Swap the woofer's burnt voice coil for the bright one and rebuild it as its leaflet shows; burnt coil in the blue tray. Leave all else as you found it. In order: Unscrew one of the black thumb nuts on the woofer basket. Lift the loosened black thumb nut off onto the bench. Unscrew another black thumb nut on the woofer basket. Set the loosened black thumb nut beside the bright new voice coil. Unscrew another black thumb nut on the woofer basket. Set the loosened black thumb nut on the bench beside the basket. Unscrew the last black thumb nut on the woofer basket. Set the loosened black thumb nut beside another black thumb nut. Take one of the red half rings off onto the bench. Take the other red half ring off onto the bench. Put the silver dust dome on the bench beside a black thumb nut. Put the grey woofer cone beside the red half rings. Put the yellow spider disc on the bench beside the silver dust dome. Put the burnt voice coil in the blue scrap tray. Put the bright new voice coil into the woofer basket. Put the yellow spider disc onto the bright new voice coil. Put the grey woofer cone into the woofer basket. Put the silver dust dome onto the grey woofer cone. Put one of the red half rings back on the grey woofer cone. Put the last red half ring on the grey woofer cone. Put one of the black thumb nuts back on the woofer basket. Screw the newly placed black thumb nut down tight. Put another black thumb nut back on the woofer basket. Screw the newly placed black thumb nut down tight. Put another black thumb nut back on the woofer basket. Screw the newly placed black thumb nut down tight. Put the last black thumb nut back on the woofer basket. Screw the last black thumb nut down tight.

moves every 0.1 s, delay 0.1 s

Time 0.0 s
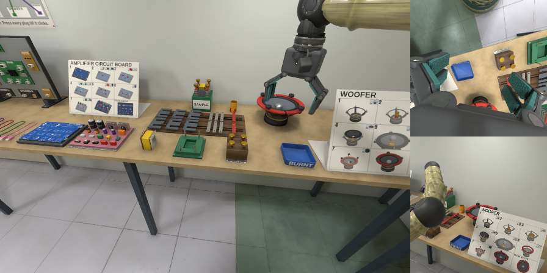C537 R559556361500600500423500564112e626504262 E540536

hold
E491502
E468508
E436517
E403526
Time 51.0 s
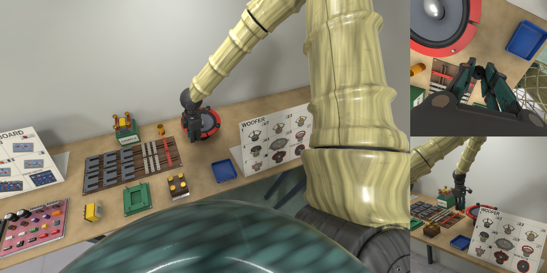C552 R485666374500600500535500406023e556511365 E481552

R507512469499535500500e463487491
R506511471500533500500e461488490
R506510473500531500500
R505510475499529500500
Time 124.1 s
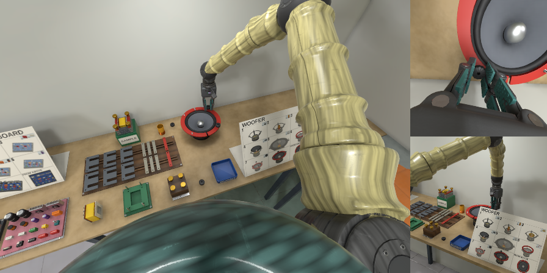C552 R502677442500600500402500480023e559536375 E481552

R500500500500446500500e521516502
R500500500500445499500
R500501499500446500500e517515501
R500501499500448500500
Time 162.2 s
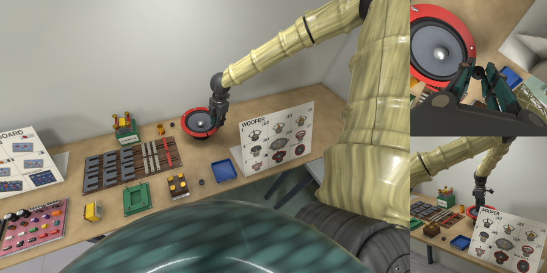C552 R513663394500600500556500417025e596524362 E481552

R490510457500533500500e471480501
R490512456500532500500e467482503
R490513457500531500500e470489504
R491513459499530500500
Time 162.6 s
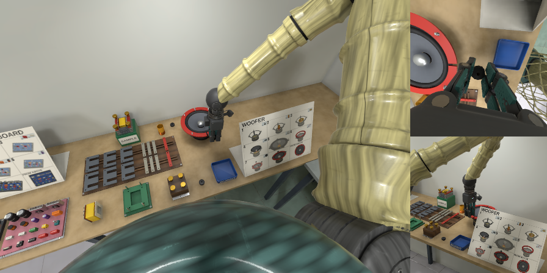C552 R509668375500600500509500400025e585516363 E481552

R491513459499530500500
R491512459500530500500e490511509
R491512459500529501500e515533512
R492513460499530501500e526545513
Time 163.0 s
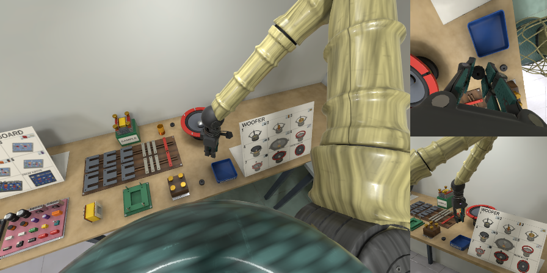C552 R505674355500600501459501409025e578521367 E481552

R492514459499531501500e515543513
R491516459500533501500e502539513
R489518460500534500500e497541514
R490522463500533500500
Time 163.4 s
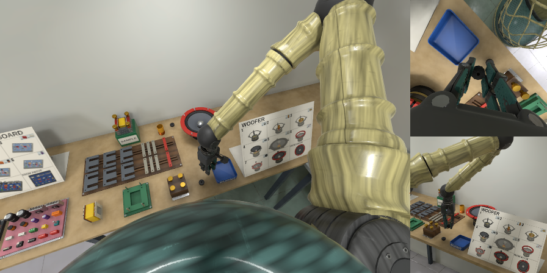C552 R502680339500600500425500434025e580534371 E481552

R493528468500526501500
R496535474500518501500
R497540482500509501500
R497538489
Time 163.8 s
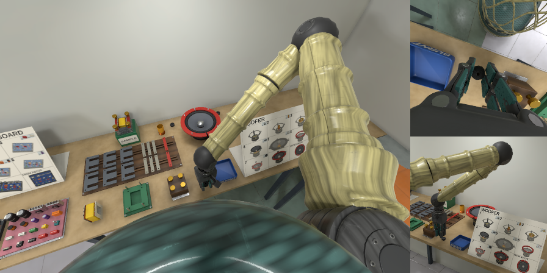C552 R499693326500600500407500463025e575555377 E481552

R498527494
R500516499500500500500
R501508500
R500503500
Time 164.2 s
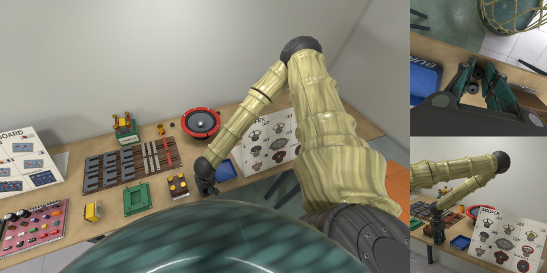C552 R499704324500600500407500464025e572568379 E481552

hold
hold
R500500500
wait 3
R500500500500500500515
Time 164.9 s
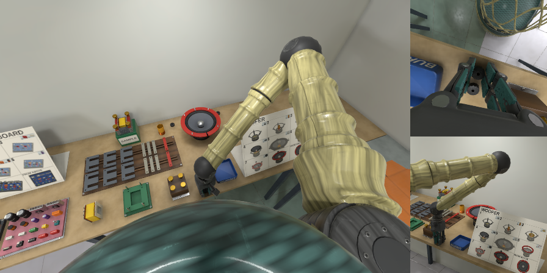C552 R499704324500600500407500464025e572568379 E481552

hold
hold
hold
R499498500
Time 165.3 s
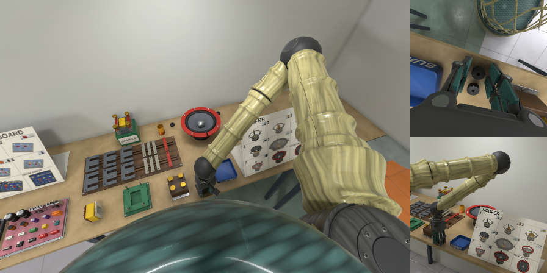C552 R499704324500600500407500464040e572568379 E481552

R499490499
R500479500
R500466503
R501458509
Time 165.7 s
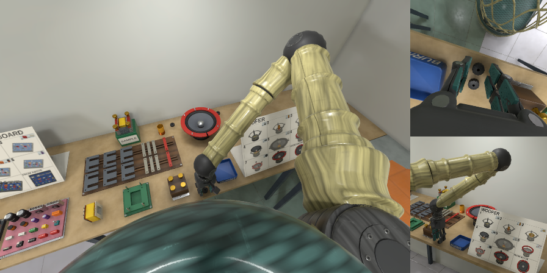C552 R499698324500600500407500464040e573564378 E481552

R504456519499500501500
R506460530498500502500
R508468538498500504500e540466480
R510476544498500505497e543476479
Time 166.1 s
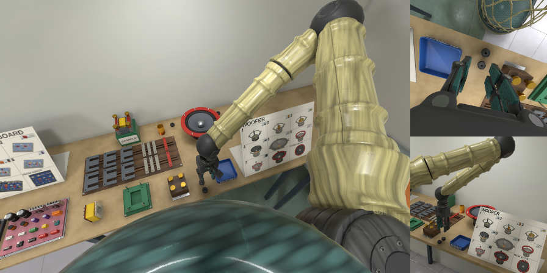C552 R501679335497600499407497464040e583545373 E481552

R511482548498500504500e538482481
R510485549499500504500
R510486549499500504500
R510486549498500504500e528498486
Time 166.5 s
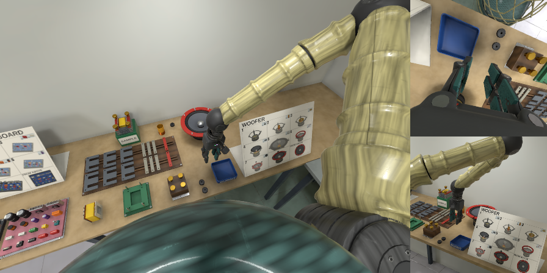C552 R505672355490599496407489464037e600536365 E481552

R510486549498500505500e528504487
R511486549499500505497e525506488
R511486549499500504500e521508490
R510486549499500504500e518510492
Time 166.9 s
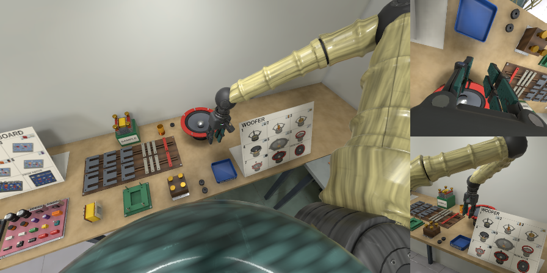C552 R509666377482598493409481464034e612537359 E481552

R509486549499500505500e515511494
R510486549499500505500e512512496
R511486549499500504500e506510499
R510487548498500504497e503511501
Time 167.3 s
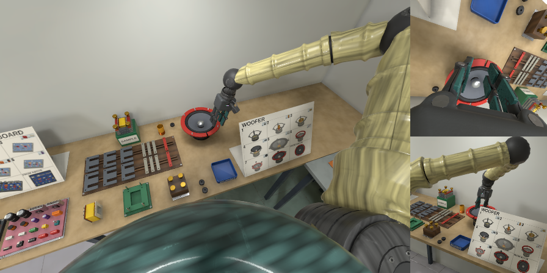C552 R514659399475596490410473465034e619542356 E481552

R509490548498500505500e501514503
R509497546499500505500e498515505
R508505538499501504500e495516507
R506515529500501503500
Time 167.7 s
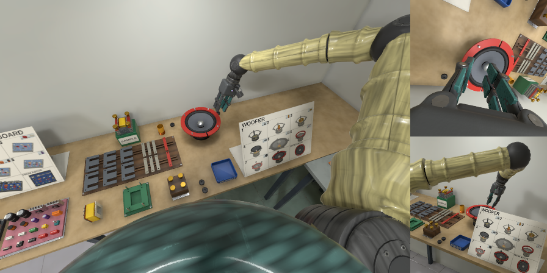C552 R518656420468594487412466466031e619548358 E481552

R503527520
R502534512
R501530505500500500500
R499520501
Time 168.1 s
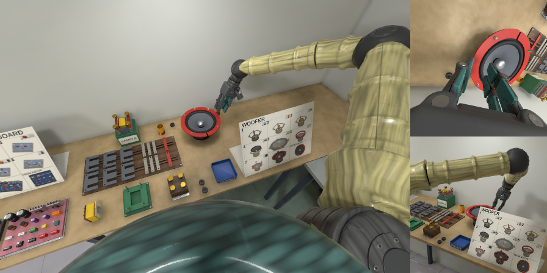C552 R520668428466593487413464466031e615555362 E481552

R499509499
hold
hold
hold
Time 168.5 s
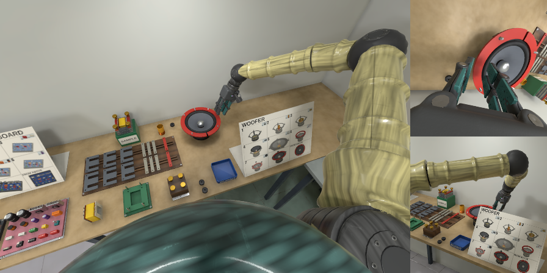C552 R520672428466593487413464466031e613557363 E481552

R496508498
R493515497e495509504
R493515497
R494512497501501500500
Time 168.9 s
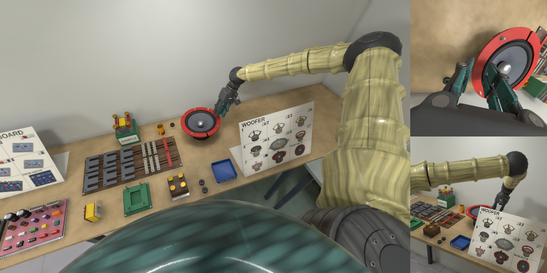C552 R518676428466593487413464466031e612559364 E481552

R494509497
R495507498
R495504498
R495502498500500499500
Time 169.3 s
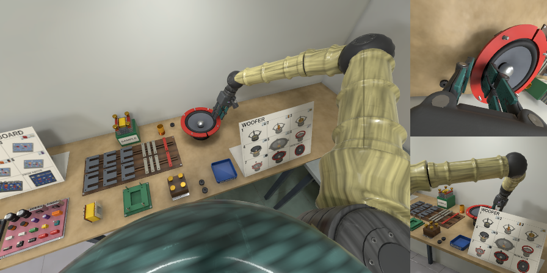C552 R516680427466593488413464467031e610561365 E481552

R496499498500500498500
R495499498501500496500
R495498498502500494500
R495498498503500492500
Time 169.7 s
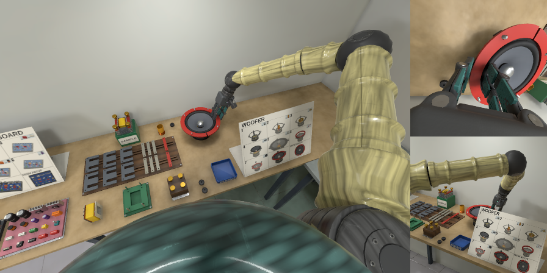C552 R514680426470595489411468467032e607559366 E481552

R495498498503500492500
R495498498503500492500e484487505
R495498498503499492500e483487505
R495498498503499492490e482486505
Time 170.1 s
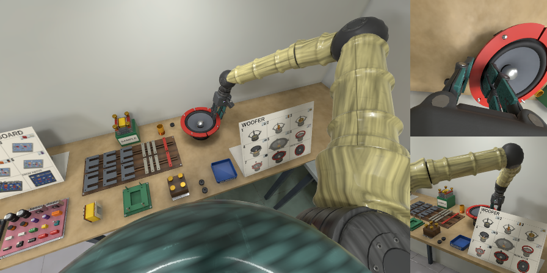C552 R514679426482598493408481465032e601552369 E481552

R496498498502500495500
hold
hold
R495500498500500500500
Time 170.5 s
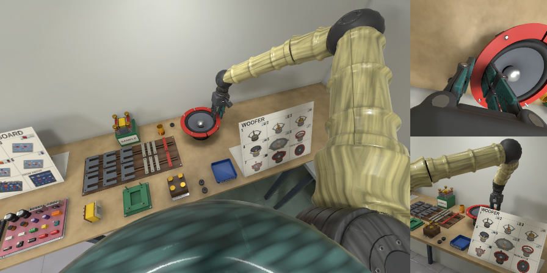C552 R514679426489599496407488465027e595549370 E481552

R496498499502500496494
R497497499503500492500
R497497499504500490500
R497496499504500489500
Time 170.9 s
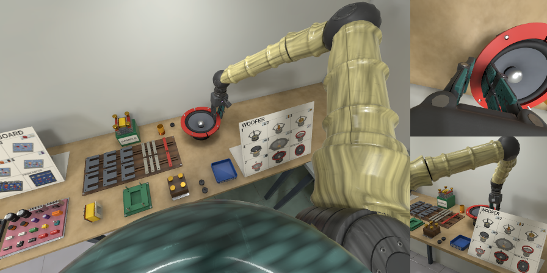C552 R515679426499600500406499465027e589544371 E481552

R496496499504499489500e471486505
R496497499504499490500e474489504
R496497499502500494500
R497498499501500498500
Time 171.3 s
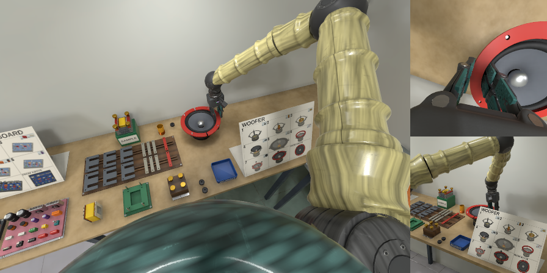C552 R514678426512599505407513465026e580539372 E481552

hold
hold
R498498499499500503490
R499496500497500506500
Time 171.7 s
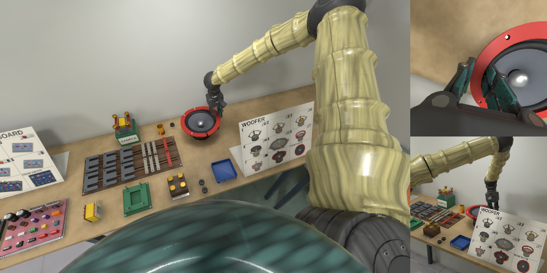C552 R514678426512599505407513465026e579538373 E481552

R499494500497500508500
R499492500498500508500
R499489500498500505500
R501487500499500503500
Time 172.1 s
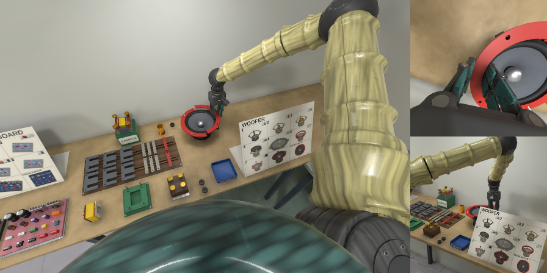C552 R514674426501600501407501464026e588540371 E481552

R502483500e512495495
R506480502
R517482508
R529487514
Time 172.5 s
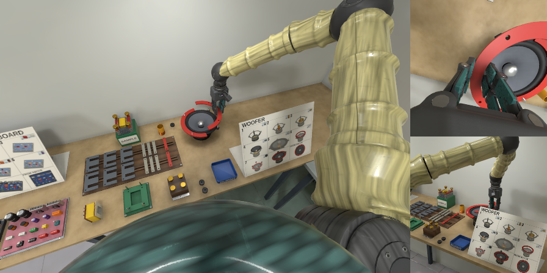C552 R516668427500600501407500464026e592538369 E481552

R539498518e525508492
R545508521e524515494
R547515523e521518495
R546516523500500500500e518518496
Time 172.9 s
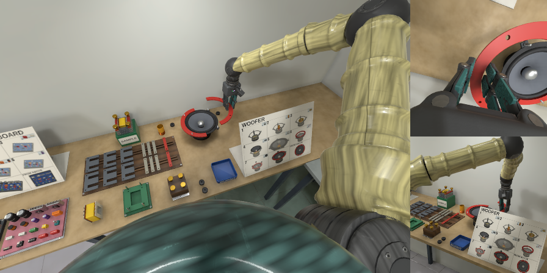C552 R534668436500600500407500465026e602541365 E481552

R546517521e516519497
R545516521e514518497
R546517521e512520498
R545517522e510519498
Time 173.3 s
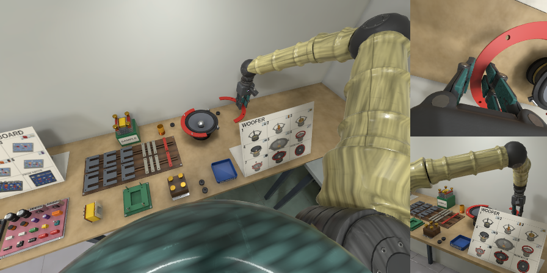C552 R557677447499600500407499464026e610551364 E481552

R545518522e507519499
R544520521e505523501
R540525518e502525502
R534531516e497527504
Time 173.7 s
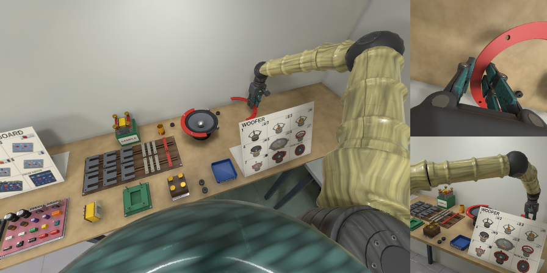C552 R574685456499600499407499464026e613559364 E481552

R526538513e492532507
R516539509e490530507
R507531504e491522504
R501519500e494513503
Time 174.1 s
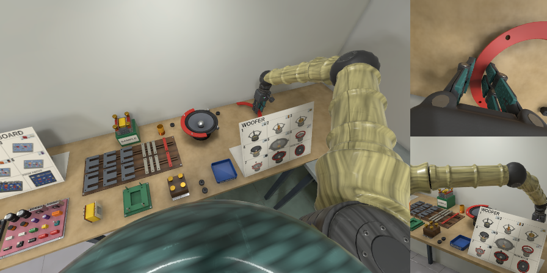C552 R585702461499600499407499464026e609572366 E481552

R498509499e497507501
R498504499
hold
hold
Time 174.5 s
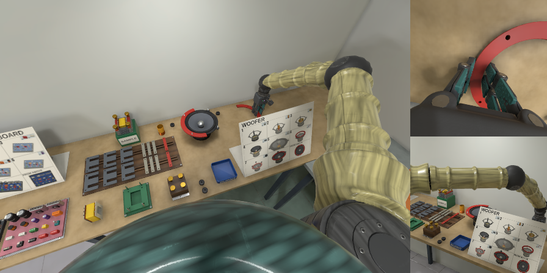C552 R585706461500600500407500464026e608577367 E481552

hold
R499499499500500500514
hold
hold
hold
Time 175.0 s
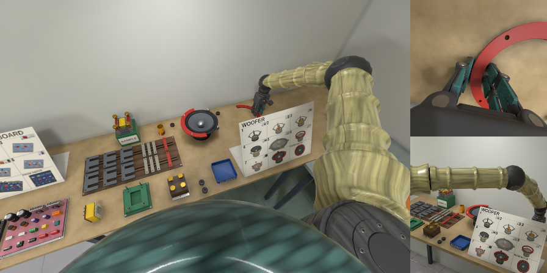C552 R585706461500600500407500464040e608577367 E481552

R500494500
R500485500
R496473498
R490461495
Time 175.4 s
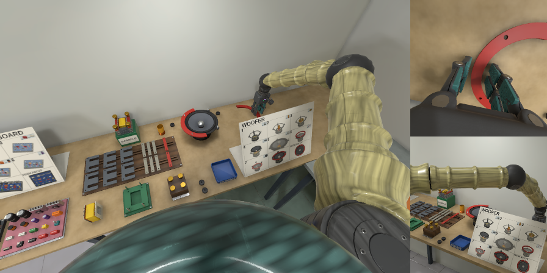C552 R585703461500600500407500464040e609575366 E481552

R482457492500500499500e509469494
R472461487501500497500e505468495
R463469484501500496500e496469499
R457476482501500496500e490472502
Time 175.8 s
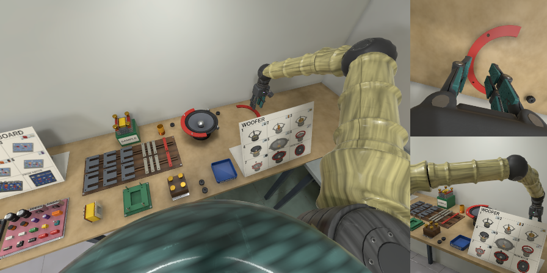C552 R577687458501600501407502464040e612561364 E481552

R453482480501500496497e484475505
R452486479501500496500e479477507
R453488479500500496500e477480507
R453488480501500497500e476481507
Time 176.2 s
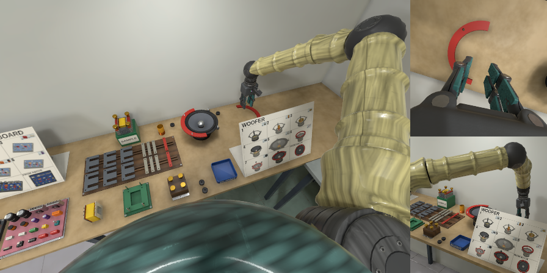C552 R555678448508600504407509465037e604547366 E481552

R452488480501500497500e473480507
R452487480501500496500e470482508
R452488479501500496500e469483507
R453488479501500496500e469484506
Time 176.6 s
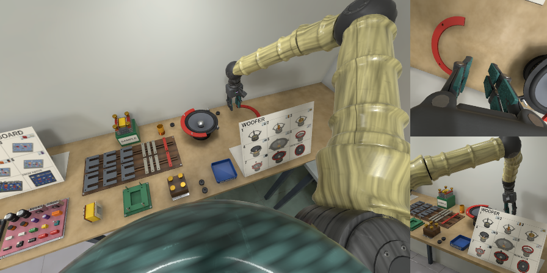C552 R537673440513599506407514465037e594540369 E481552

R453488479501500497497
R453488480501500497500
R453488480501500496500e462486505
R453488480501500496500e463489504
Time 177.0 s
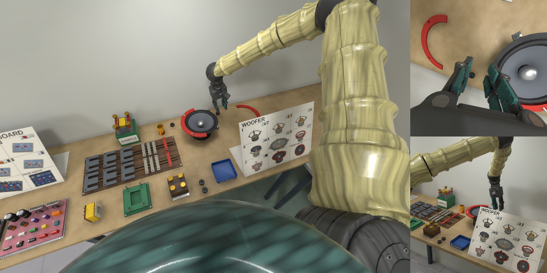C552 R514667430519598508409521465034e575531371 E481552

R453488479501500497500e461489503
R453488479501500497500e460488501
R453488480501500496500e458490500
R452488480501500496500e458492499
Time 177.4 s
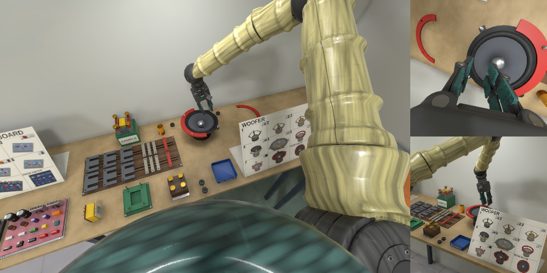C552 R497663422524597510410526466034e561527372 E481552

R453490479501500496497e458493498
R454493480501500496500e456496498
R458498482501500497500e458500498
R466506485501500497500e464506499
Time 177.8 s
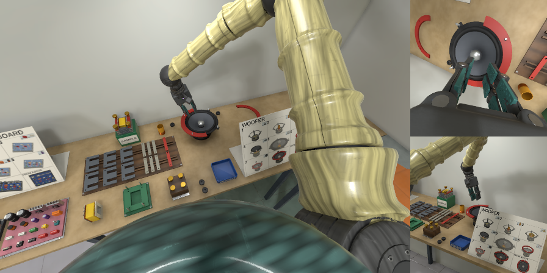C552 R476658413530595512412533467031e542524371 E481552

R474516488
R480526491
R487528495500500500500
R494524497e489517504
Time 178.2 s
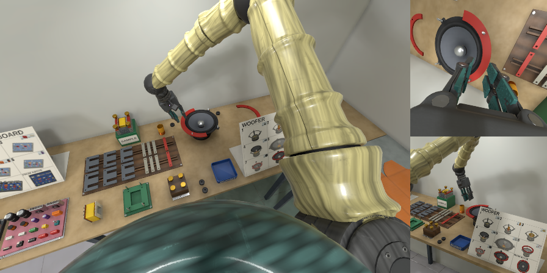C552 R463667407533593512413536467031e526531372 E481552

R498514499e497511503
R501506499
hold
hold
